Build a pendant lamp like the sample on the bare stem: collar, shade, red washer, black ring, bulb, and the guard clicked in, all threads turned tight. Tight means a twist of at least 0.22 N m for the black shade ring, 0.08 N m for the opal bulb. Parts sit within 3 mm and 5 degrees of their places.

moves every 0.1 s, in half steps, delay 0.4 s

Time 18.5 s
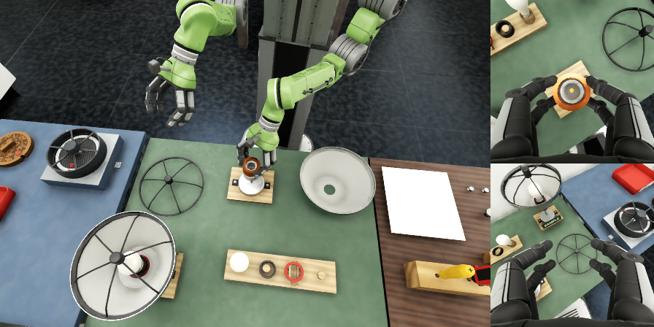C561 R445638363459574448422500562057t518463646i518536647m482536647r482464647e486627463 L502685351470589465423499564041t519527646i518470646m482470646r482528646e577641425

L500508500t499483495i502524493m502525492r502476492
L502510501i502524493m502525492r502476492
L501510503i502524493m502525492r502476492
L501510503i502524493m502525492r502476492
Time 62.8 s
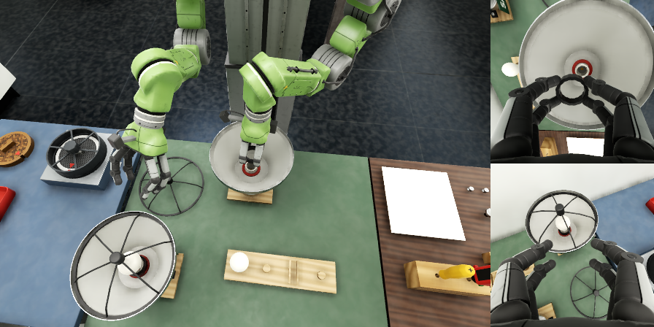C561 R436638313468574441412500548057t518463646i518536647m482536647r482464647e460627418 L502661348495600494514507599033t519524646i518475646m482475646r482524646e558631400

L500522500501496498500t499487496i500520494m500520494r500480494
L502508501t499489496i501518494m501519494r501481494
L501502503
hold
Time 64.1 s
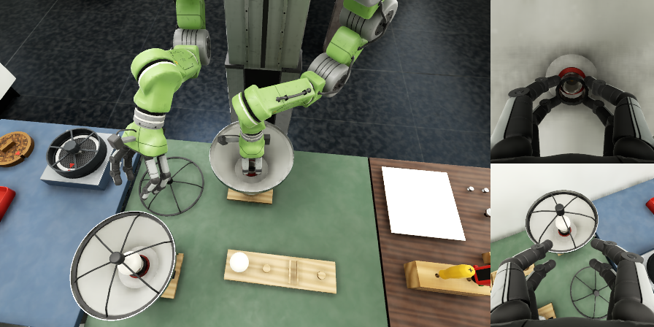C561 R436638313468574441412500548057t518463646i518536647m482536647r482464647e460628418 L502678351500600500498500600034t519525646i518475646m482475646r482525646e557638400

L501508503
L502506501
L499496502t499486496i500522492m500524492r500478492
L499496502i500523492
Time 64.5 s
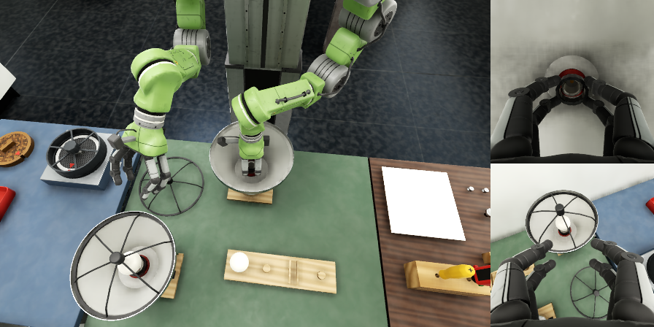C561 R436638313468574441412500548057t518463646i518536647m482536647r482464647e460628418 L502680351500600500498500600034t519525646i518475646m482475646r482525646e557639400

hold
hold
hold
hold
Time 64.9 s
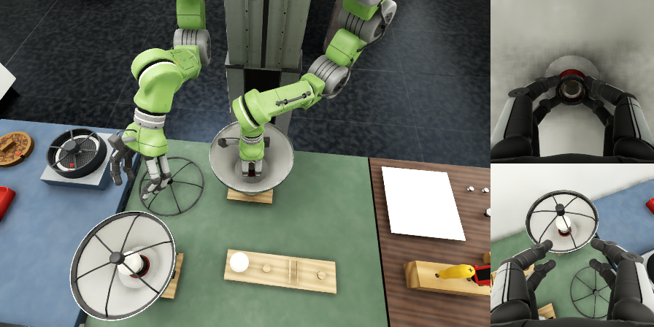C561 R436638313468574441412500548057t518463646i518536647m482536647r482464647e460628418 L502681350500600500498500600033t519524645i518475646m482475646r482524646e557640400

L499498502497514501500t500484494i500525490m500527490r500475490
L499498502498532499500t500483494i500527489m500528489r500473489
L499498502500554500500i500526490
L499498504500570500500
L499498504500588500500
L499498504498600499500
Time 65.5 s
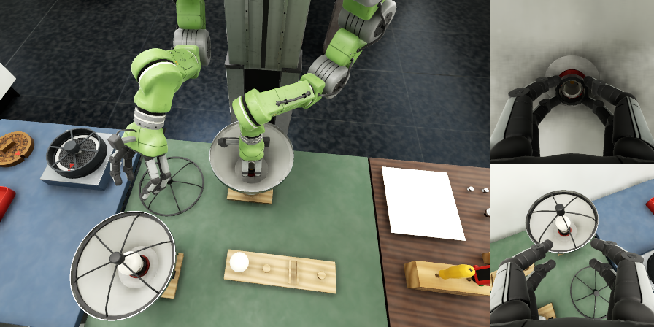C561 R436638313468574441412500548057t518463646i518536647m482536647r482464647e460628418 L502681350499600499504501600033t519524645i518475646m482475646r482524646e557639400

L499498504498606499500
L499498504500608500500
L499498504500608500500
L499498504500608500500
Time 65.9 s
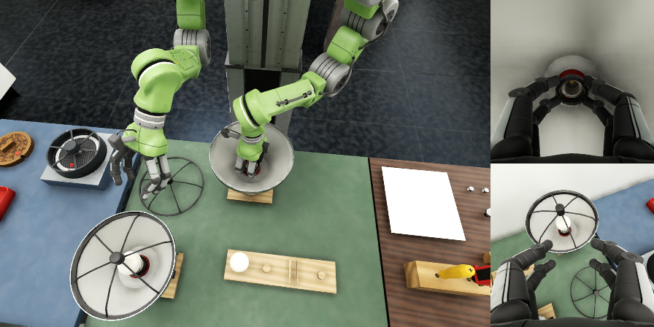C561 R436638313468574441412500548057t518463646i518536647m482536647r482464647e460628418 L502681350499600500556500583032t520523645i518475646m482475646r482524646e558637401

L501498504498606499500
L501498504498606499500
L501498504500608500500
L501498504500608500500
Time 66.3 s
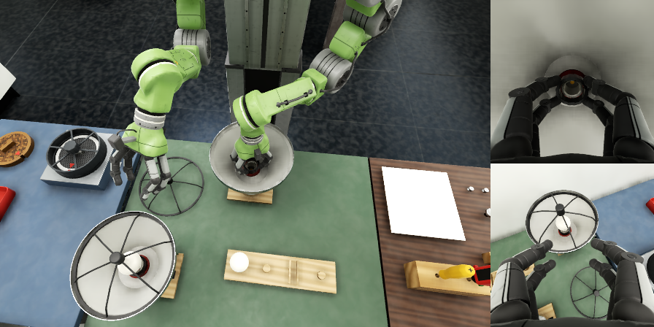C561 R436638313468574441412500548057t518463646i518536647m482536647r482464647e460628418 L502681350499600500598500520032t520524645i518475646m482475646r482524646e558634401

L501498504500608500500
L501498504500606500500
L501498504500606500500
L501498504500606500500
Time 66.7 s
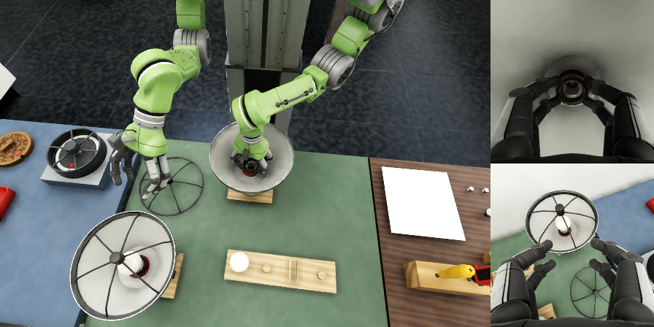C561 R436638313468574441412500548057t518463646i518536647m482536647r482464647e460628418 L502681350500600500584500445032t520524645i518475646m482475646r482524646e558631401

L501498503500606500500
L501498503500608500500
L501498503500608500500e503492503
L501498503499606502500t498483494i501526489m501527489r501473489e503502503
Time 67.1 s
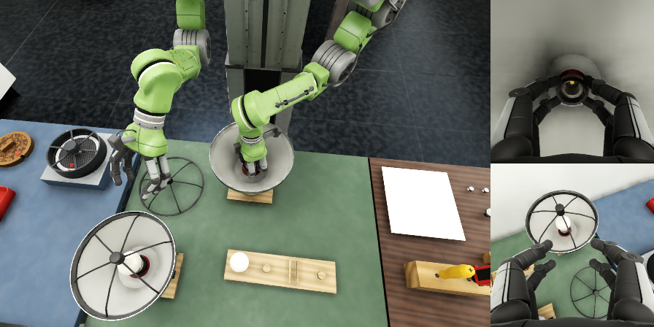C561 R436638313468574441412500548057t518463646i518536647m482536647r482464647e460628418 L502681350501600500521500402032t520524645i518475646m482475646r482524646e559627401

L501498503500606500500i501526489m501527489r501473489
Re500498500 L501498503500606500500i501526489m501527489r501473489e502502501
L501498503500606500500i501526490m501527490r501473490
L501498503500606500500i501526490m501527490r501473490
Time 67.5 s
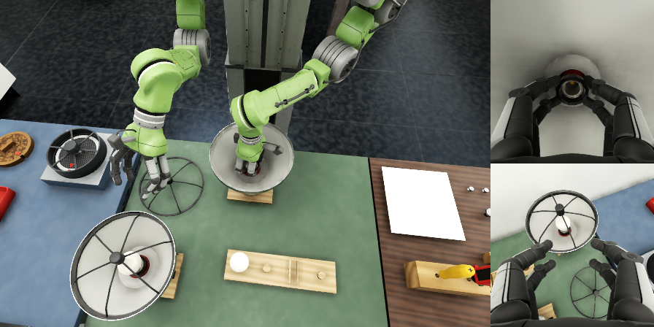C561 R436638313468574441412500548057t518463646i518536647m482536647r482464647e459628418 L502681350501600500446500416032t520524645i518475646m482475646r482524646e559626402

L499498502500608500500i501526490m501527490r501473490
L499498502500608500500i501526490m501527489r501473489
L499498502500606500500i501526489m501527489r501473489
L499498502498604499500i501526489m501527489r501473489
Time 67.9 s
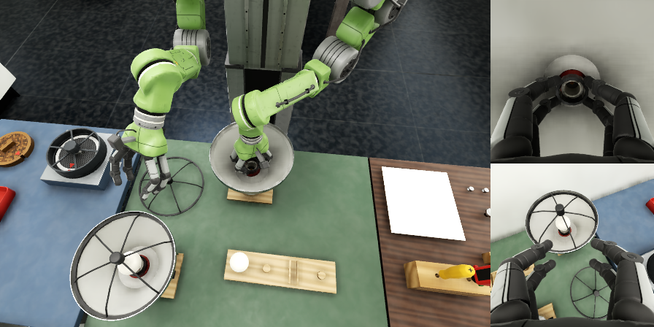C561 R436638313468574441412500548057t518463646i518536647m482536647r482464647e460628418 L502681350500600499403500477033t519524646i518475646m482475646r482524646e559625402

L499498502498592499500i501526489m501527489r501473489
L499498502500576500500i501526489m501527489r501473489
L499498502500554500500i501526489m501527489r501473489
L499498502500536500500i501526489m501527489r501473489
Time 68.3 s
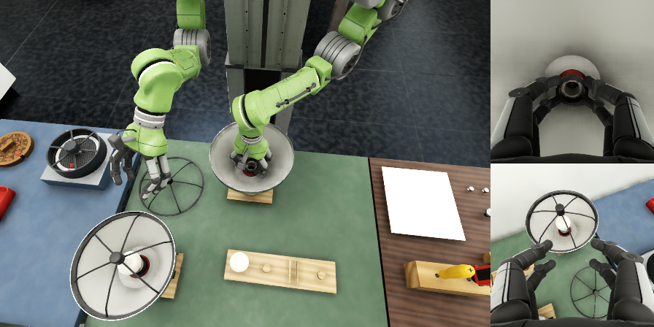C561 R436638313468574441412500548057t518463646i518536647m482536647r482464647e460628418 L502681350500600499415500553033t519524646i518475646m482475646r482524646e560622402

L499498502500518500500i501526489m501527489r501473489
L499498502500506500500i501526489m501527489r501473489
Li501526489m501527489r501473489
Li501526489m501527489r501473489
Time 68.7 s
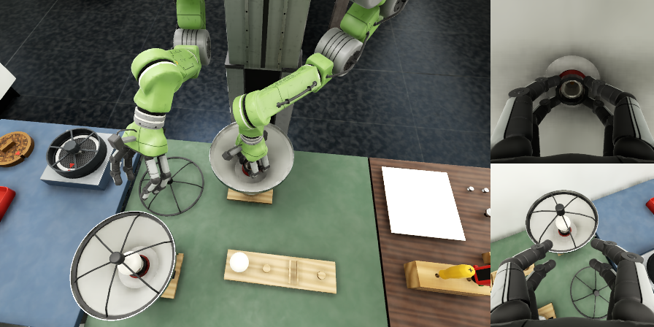C561 R436638313468574441412500548057t518463646i518536647m482536647r482464647e460628418 L502681350499600499451500587033t519524646i518475646m482475646r482524646e560620402

Lt499487496i501520493m501521493r501480493
L499498502498498499500t500496499i500507498m500507498r500493498
L499498502498496499500t500501500i500499500m500499500r500501500
Re500498500 L499498502500494500500t500501500i500499500m500499500r500501500e498512499
Re500496500 L499498502500490500500t500502500i500499500m500499500r500502500e498518499
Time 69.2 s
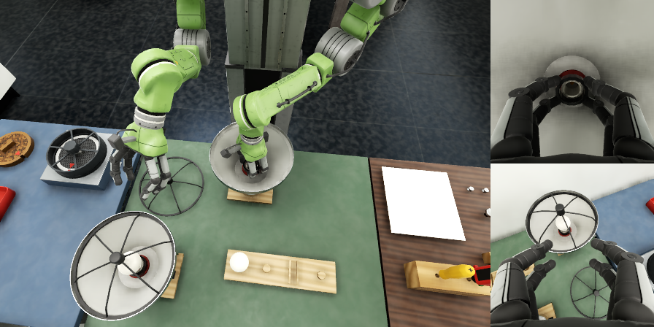C561 R436638313468574441412500548057t518463646i518536647m482536647r482464647e460628418 L502682350499600499455500589033t519524646i518475646m482475646r482524646e560620402

L499498502500482500500t500502500i500498500m500499500r500502500
L501498503500472500500t500506500i500495500m500495500r500506500
L501500503500454500500t500507500i500492500m500493499r500508500
L501500503502436501500
